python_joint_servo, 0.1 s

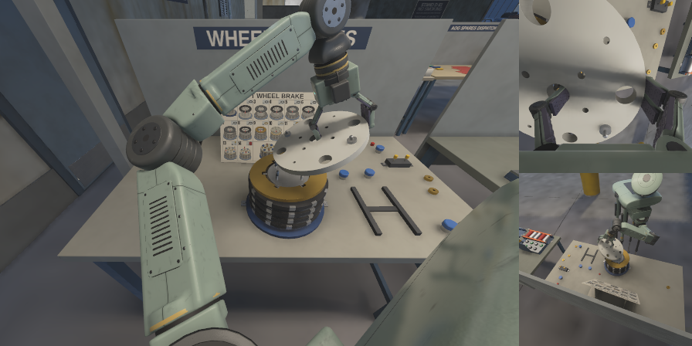R joints 7 110 60 86 62 96 -71, 462 -463 286, -23 -34 -91, -52 -75 41, 106. Torso joints 618. Base. Head -34 40. Camera 227 -49 507, 63 -43 -64, -56 -83 0
arm.servo_j([0.119, 1.914, 1.054, 1.494, 1.076, 1.680, -1.239])
arm.gripper.move(0.106)
torso.move(0.618)
base.move(0.000, 0.000, 0.000)
head.move(-0.599, 0.699)

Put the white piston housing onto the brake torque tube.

arm.servo_j([0.037, 1.898, 1.044, 1.531, 1.063, 1.718, -1.199])
arm.gripper.move(0.091)
head.move(-0.598, 0.699)
